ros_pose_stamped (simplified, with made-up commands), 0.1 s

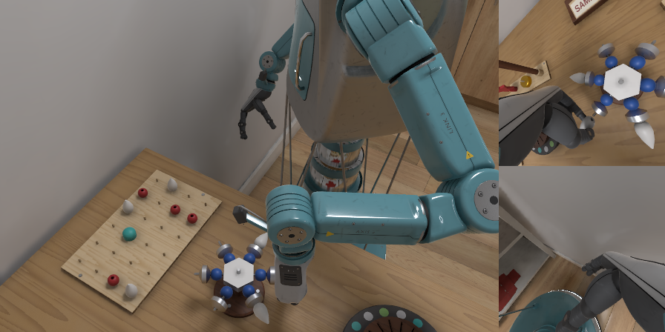R 195 -227 562, -16 77 -61, 78 -28 -56, 96, tips 15 -12 123, 21 106 124, 4 106 125. L 209 451 845, -27 -55 -79, -11 -80 59, 9, tips 15 -30 124, 15 -63 125, 6 -44 66. Base. Camera 333 858 1598, -7 -67 -74, -100 10 0
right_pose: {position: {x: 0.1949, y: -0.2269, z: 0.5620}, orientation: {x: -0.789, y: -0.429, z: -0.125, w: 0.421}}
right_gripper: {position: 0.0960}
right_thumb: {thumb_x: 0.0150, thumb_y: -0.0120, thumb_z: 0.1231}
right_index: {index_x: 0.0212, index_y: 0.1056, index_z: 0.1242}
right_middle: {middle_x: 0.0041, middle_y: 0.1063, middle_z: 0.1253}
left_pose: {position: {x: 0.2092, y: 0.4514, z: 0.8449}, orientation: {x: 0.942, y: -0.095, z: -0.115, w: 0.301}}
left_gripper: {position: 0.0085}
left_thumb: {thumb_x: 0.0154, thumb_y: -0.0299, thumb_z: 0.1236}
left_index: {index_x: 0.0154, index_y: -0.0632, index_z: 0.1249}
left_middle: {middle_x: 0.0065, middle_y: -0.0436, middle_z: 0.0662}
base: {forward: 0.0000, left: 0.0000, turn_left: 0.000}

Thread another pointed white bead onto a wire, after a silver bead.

right_pose: {position: {x: 0.1949, y: -0.2270, z: 0.5620}, orientation: {x: -0.789, y: -0.429, z: -0.125, w: 0.421}}
left_pose: {position: {x: 0.2094, y: 0.4524, z: 0.8400}, orientation: {x: 0.942, y: -0.085, z: -0.116, w: 0.302}}
left_gripper: {position: 0.0000}
left_thumb: {thumb_x: 0.0154, thumb_y: -0.0339, thumb_z: 0.1236}
left_index: {index_x: 0.0164, index_y: -0.0592, index_z: 0.1249}
left_middle: {middle_x: 0.0064, middle_y: -0.0440, middle_z: 0.0656}
base: {forward: 0.0000, left: 0.0001, turn_left: 0.000}
